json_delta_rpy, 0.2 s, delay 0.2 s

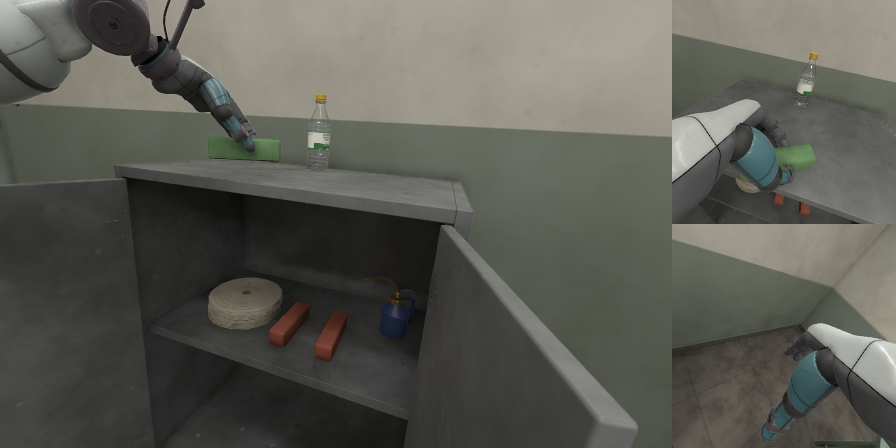R 772 19 1208, 0 0 -100, 100 0 0, 119, tips 21 -14 152, 30 130 154, 6 130 155. L 400 720 973, 64 -5 -77, -8 -100 0, 29, tips 21 -33 152, 30 -82 154, 6 -83 154. Camera 409 96 986, 26 93 -26, 96 -25 7

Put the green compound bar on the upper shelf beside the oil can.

{"right": {"position": {"x": -0.1, "y": 0.4, "z": 0.0}}, "left": {"position": {"x": -27.6, "y": -30.1, "z": -22.0}, "rotation": {"roll": 0.1, "pitch": -0.3, "yaw": -8.2}, "grip": 0.12}}
